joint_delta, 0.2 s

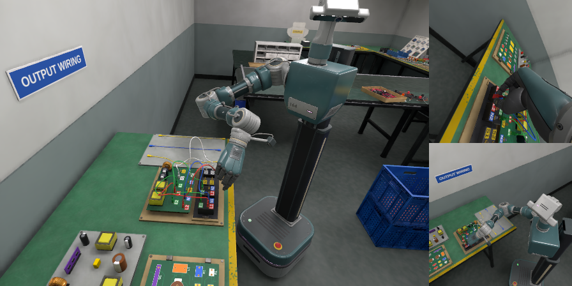R joints 63 25 -71 110 34 -78 30, 542 57 900, 23 -17 -96, 74 67 6, 0, tips 15 36 124, 16 56 125, 7 45 63, -10 43 56, -22 42 51. Torso joints 653. Base. Camera 942 457 1425, -55 -64 -54, -78 62 5

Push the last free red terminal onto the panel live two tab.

R486559522482541582438500t502511496i502488495m500500500r500501500l500500500 B500500500
